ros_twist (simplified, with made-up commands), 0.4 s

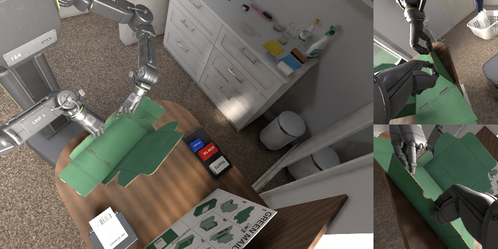R 420 -38 50, 1 1 -100, 97 23 1, 0, tips 14 31 102, 17 41 105, 3 39 103, -11 38 102, -23 40 92. L 443 112 40, 0 -11 -99, 0 99 -11, 0, tips 27 -66 79, 25 -93 102, 5 -34 54, -8 -31 49, -18 -31 46. Base. Camera 797 -266 888, -11 51 -86, 82 54 22

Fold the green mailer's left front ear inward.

right_twist: {linear: {x: 0.000, y: 0.000, z: 0.000}, angular: {x: 0.00, y: 0.00, z: 0.00}}
right_gripper: {position: 0.000}
right_thumb: {thumb_x: 0.000, thumb_y: 0.000, thumb_z: 0.000}
right_index: {index_x: 0.000, index_y: 0.000, index_z: 0.000}
right_middle: {middle_x: 0.000, middle_y: 0.000, middle_z: 0.000}
right_ring: {ring_x: 0.000, ring_y: 0.000, ring_z: 0.000}
right_little: {little_x: 0.000, little_y: 0.000, little_z: 0.000}
left_twist: {linear: {x: -0.001, y: 0.001, z: 0.001}, angular: {x: -0.01, y: 0.00, z: -0.02}}
left_gripper: {position: 0.000}
left_thumb: {thumb_x: 0.000, thumb_y: 0.000, thumb_z: 0.000}
left_index: {index_x: 0.000, index_y: 0.000, index_z: 0.000}
left_middle: {middle_x: 0.000, middle_y: 0.000, middle_z: 0.000}
left_ring: {ring_x: 0.000, ring_y: 0.000, ring_z: 0.000}
left_little: {little_x: 0.000, little_y: 0.000, little_z: 0.000}
cmd_vel: {linear: {x: 0.000, y: 0.000}, angular: {z: 0.000}}
